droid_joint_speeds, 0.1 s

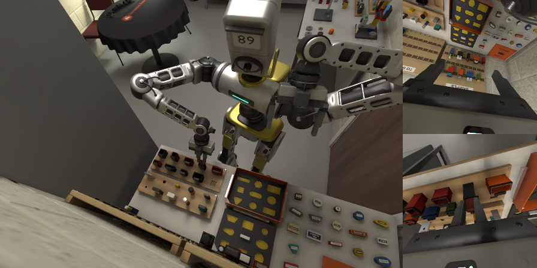R joints 106 24 -125 134 -122 62 -79, 331 -65 91, 32 11 -94, -32 95 0, 19. L joints 27 133 49 131 -37 97 -100, 198 227 467, 49 21 -85, -40 92 0, 110. Torso joints 467. Base. Camera 565 285 969, -33 -43 -84, -64 76 -13

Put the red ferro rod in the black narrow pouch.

[-0.06, 0.00, -0.04, 0.04, -0.21, 0.04, 0.13, 0.62, 0.00, 0.00, 0.00, 0.00, 0.00, 0.00, 0.00, 0.00, 0.000, 0.000, 0.000, 0.00]
